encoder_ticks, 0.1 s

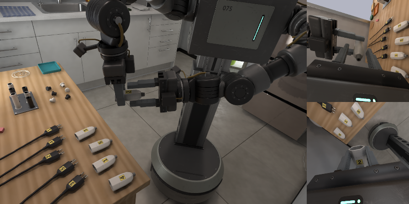R joints 121 42 -125 90 -74 30 33, 544 -369 255, -5 13 -99, -98 -21 3, 40. L joints 92 -16 -126 69 23 -9 -164, 538 -338 261, 20 -97 -14, -5 14 -99, 50. Torso joints 747. Camera 971 -254 558, -81 -5 -58, -13 99 10
3425,2530,624,3072,1210,2388,2421,40,3090,1865,617,2837,2313,1951,187,50,747

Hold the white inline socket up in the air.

3425,2530,625,3072,1210,2388,2421,1,3082,1849,619,2808,2306,1960,192,50,747
